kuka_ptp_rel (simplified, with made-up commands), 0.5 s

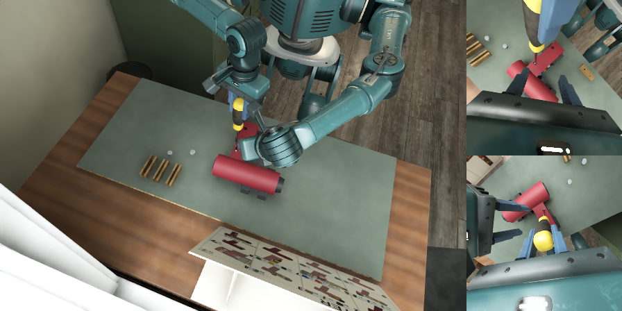R joints 114 17 -101 81 -67 91 80, 487 -47 236, 1 -1 -100, -30 -95 0, 28. L joints 96 4 -100 38 -43 101 73, 519 7 170, -49 -36 -79, -60 80 0, 60. Torso joints 345. Base. Camera 973 99 839, -51 -16 -85, -36 93 3

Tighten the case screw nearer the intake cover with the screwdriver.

R: PTP_REL {A1 -4.69, A2 1.13, A3 6.70, A4 0.10, A5 -4.75, A6 3.83, A7 -60.27}
R: GRIP(18.6)
L: PTP_REL {A1 -0.01, A2 -0.04, A3 0.00, A4 -0.10, A5 0.00, A6 0.05, A7 -0.04}
